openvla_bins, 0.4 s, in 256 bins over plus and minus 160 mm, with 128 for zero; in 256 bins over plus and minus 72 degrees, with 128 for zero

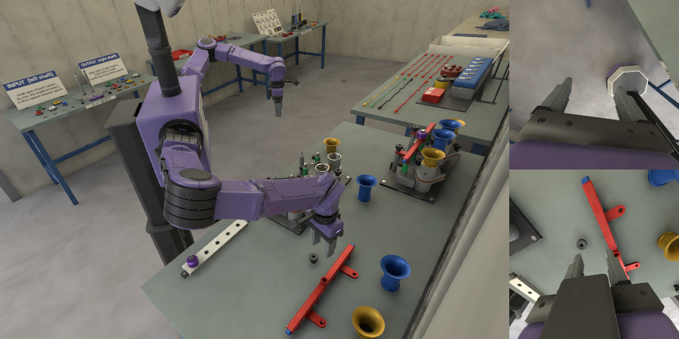R 192 218 814, 10 80 59, 54 46 -71, 44. L 120 -294 1423, 10 80 59, -12 60 -79, 78. Base. Camera 781, -10 -80 -59

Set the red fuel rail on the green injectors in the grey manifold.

128 166 114 127 114 117 118 128 128 128 128 128 128 212 128 128 128
